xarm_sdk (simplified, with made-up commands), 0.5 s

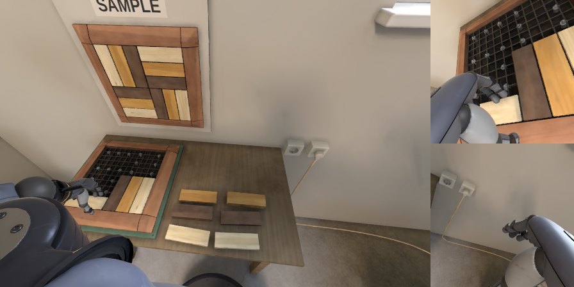R 380 -360 386, 0 0 -100, 100 0 0, 96, tips 15 -12 123, 21 106 124, 4 106 125, -13 107 122, -28 104 102. L 193 524 69, -13 -10 -99, -78 -60 17, 57, tips 15 -13 125, 24 -85 126, 6 -84 126, -10 -40 66, -21 -39 59. Base. Head 24 47. Camera 123 32 652, 62 28 -73, 41 -91 0
right.set_servo_cartesian([380.4, -360.2, 386.2, 180.0, 0.0, 90.0])
right.set_gripper_position(850)
right.move_thumb(14.9, -12.0, 123.1)
right.move_index(21.1, 105.6, 124.2)
right.move_middle(3.9, 106.3, 125.3)
right.move_ring(-12.5, 106.7, 121.6)
right.move_little(-28.2, 104.4, 102.2)
left.set_servo_cartesian([193.4, 524.3, 69.3, 170.2, 0.0, -52.4])
left.set_gripper_position(504)
left.move_thumb(14.9, -12.5, 124.6)
left.move_index(24.4, -85.0, 126.1)
left.move_middle(6.2, -84.0, 125.8)
left.move_ring(-9.6, -40.3, 65.8)
left.move_little(-21.1, -39.5, 59.0)
base.move(0.0, 0.0, 0.0)
head.move(24.0, 47.0)

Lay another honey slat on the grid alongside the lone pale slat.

right.set_servo_cartesian([380.5, -360.2, 385.7, 180.0, 0.0, 90.0])
left.set_servo_cartesian([269.6, 427.6, 69.6, 172.4, -0.1, -56.9])
left.set_gripper_position(478)
left.move_thumb(15.0, -12.5, 124.6)
left.move_index(23.8, -81.1, 125.4)
left.move_middle(6.0, -81.6, 125.2)
left.move_ring(-9.7, -40.3, 65.4)
left.move_little(-20.8, -39.5, 59.1)
base.move(-0.1, 0.0, 0.0)
